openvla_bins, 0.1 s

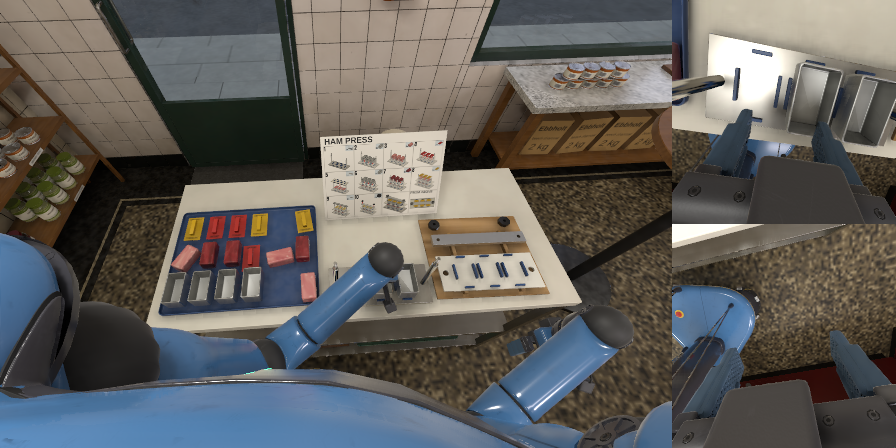R 490 309 708, 0 55 84, 100 -4 3, 94. L 102 158 808, -1 37 93, 100 -4 3, 65. Base. Camera 1744, 0 -55 -84

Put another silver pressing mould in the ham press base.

128 128 128 128 128 128 255 112 133 123 128 129 128 178 128 128 128
